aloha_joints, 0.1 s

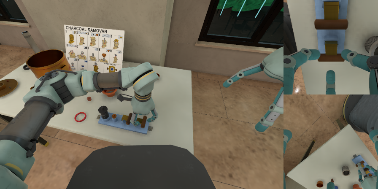R joints 127 67 -93 129 -107 132 103, 312 -312 312, 0 0 -100, -7 100 0, 142, tips 0 -82 147, 71 41 147, -71 41 147. L joints 77 12 -82 109 -143 123 67, 407 -12 83, 0 1 -100, 97 26 1, 44, tips 0 30 147, 26 -15 146, -26 -15 146. Torso joints 258. Base. Camera 104 -4 572, 67 -1 -74, -2 -100 0
[1.343, 0.215, -1.436, 1.896, -2.504, 2.140, 1.174, 0.31, 0.000, 0.030, 0.147, 0.026, -0.015, 0.146, -0.026, -0.015, 0.146, 2.220, 1.172, -1.616, 2.256, -1.866, 2.308, 1.802, 1.00, 0.000, -0.082, 0.147, 0.071, 0.041, 0.147, -0.071, 0.041, 0.147, 0.258, 0.000, 0.000, 0.000]

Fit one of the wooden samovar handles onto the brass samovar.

[1.308, 0.216, -1.454, 1.879, -2.521, 2.112, 1.173, 0.31, 0.000, 0.030, 0.147, 0.026, -0.015, 0.147, -0.026, -0.015, 0.147, 2.220, 1.172, -1.616, 2.256, -1.866, 2.308, 1.802, 1.00, 0.000, -0.082, 0.147, 0.071, 0.041, 0.147, -0.071, 0.041, 0.147, 0.258, 0.000, 0.000, 0.000]
